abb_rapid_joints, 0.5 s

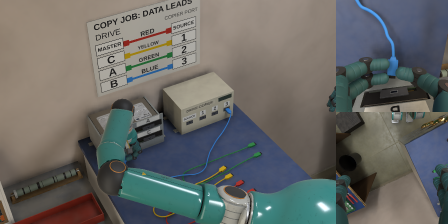R joints 161 73 -77 101 139 -115 -14, 334 -163 324, 0 0 -100, 0 100 0, 126, tips 0 -75 146, 12 74 147, -12 74 147. L joints 97 111 -72 95 101 -82 -67, 460 545 35, 10 7 -99, -24 97 5, 8, tips 0 14 129, 12 -12 131, -12 -12 131. Torso joints 382. Base. Camera -852 406 1290, 78 -1 -63, -4 -100 -4
T_ROB_R: MoveAbsJ [161.5,72.7,-77.1,100.8,139.5,-115.0,-14.1], vmax, fine, tool0;
T_ROB_R: g_MoveTo 126.1;
T_ROB_R: Set_thumb [0.0,-74.9,145.6];
T_ROB_R: Set_index [11.5,73.6,146.7];
T_ROB_R: Set_middle [-11.5,73.6,146.7];
T_ROB_L: MoveAbsJ [97.2,111.3,-72.3,95.0,101.5,-81.6,-67.4], vmax, fine, tool0;
T_ROB_L: g_MoveTo 8.0;
T_ROB_L: Set_thumb [0.0,13.6,129.0];
T_ROB_L: Set_index [11.5,-11.5,130.8];
T_ROB_L: Set_middle [-11.5,-11.5,131.0];
Set_torso [381.6];
Set_base [0.0,0.0,0.0];

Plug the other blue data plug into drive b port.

T_ROB_R: MoveAbsJ [161.5,72.7,-77.1,100.8,139.4,-115.0,-14.1], vmax, fine, tool0;
T_ROB_L: MoveAbsJ [96.7,111.3,-71.9,95.4,104.3,-85.5,-59.8], vmax, fine, tool0;
T_ROB_L: g_MoveTo 0.0;
T_ROB_L: Set_thumb [0.0,1.4,120.6];
T_ROB_L: Set_index [11.5,0.2,124.4];
T_ROB_L: Set_middle [-11.5,0.5,124.2];
Set_base [0.1,0.0,0.0];
